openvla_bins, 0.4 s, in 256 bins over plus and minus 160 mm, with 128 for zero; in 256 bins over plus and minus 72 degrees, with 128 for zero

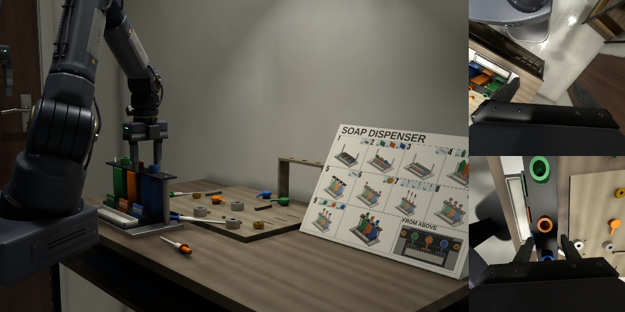R -233 28 1446, -1 99 16, 76 -10 64, 56. L -642 -168 1437, -1 99 16, -93 -6 37, 110. Base. Camera 1192, 0 -99 -16

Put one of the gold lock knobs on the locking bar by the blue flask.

151 92 113 128 87 121 90 128 128 128 128 128 128 255 128 128 128
